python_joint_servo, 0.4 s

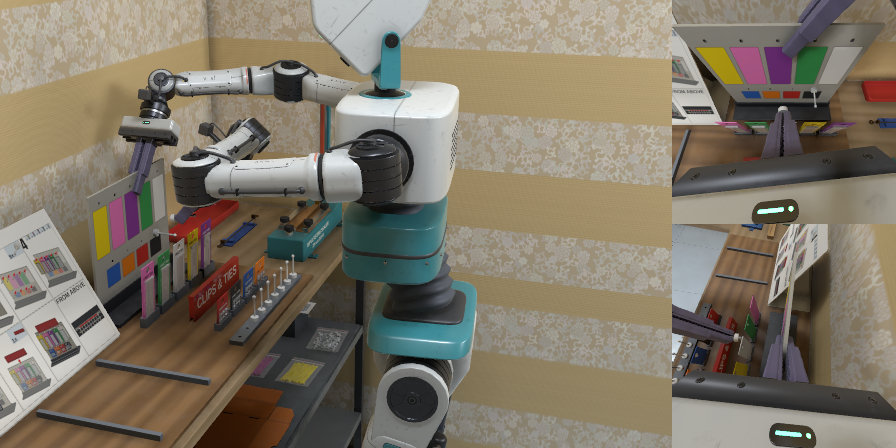R joints 98 21 -104 44 -42 73 -70, 644 -88 1054, 6 61 -79, 100 -9 0, 6. L joints 84 5 -89 100 43 -92 97, 522 -64 1006, 66 -5 -75, 3 -100 8, 3. Torso joints 401. Base. Camera -162 1564 1623, 19 -92 -34, -98 -21 1
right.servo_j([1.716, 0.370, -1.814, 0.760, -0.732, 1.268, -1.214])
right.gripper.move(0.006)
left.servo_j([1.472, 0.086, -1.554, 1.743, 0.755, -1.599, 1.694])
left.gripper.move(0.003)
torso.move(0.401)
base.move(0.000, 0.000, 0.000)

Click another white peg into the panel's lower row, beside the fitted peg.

right.servo_j([1.718, 0.364, -1.817, 0.747, -0.735, 1.280, -1.216])
right.gripper.move(0.000)
left.servo_j([1.421, 0.000, -1.775, 1.538, 0.490, -1.374, 1.688])
left.gripper.move(0.000)
torso.move(0.391)
